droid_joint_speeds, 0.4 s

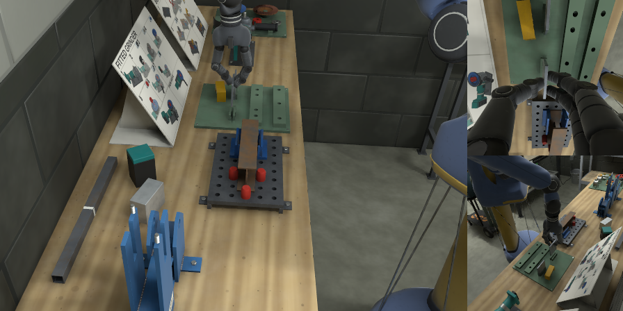R joints 16 126 -45 118 -55 22 -39, 360 -761 135, -5 4 -100, -80 59 6, 0, tips 0 -11 176, 15 10 178, -15 11 178. Torso joints 603. Camera 1110 359 868, -45 -66 -61, -84 54 3

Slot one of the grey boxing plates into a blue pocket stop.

[-0.02, 0.14, 0.37, 0.11, -0.17, 0.22, 0.19, 1.00, 0.000, 0.000, 0.000, 0.000, 0.000, 0.000, 0.000, 0.000, 0.000, -0.001]
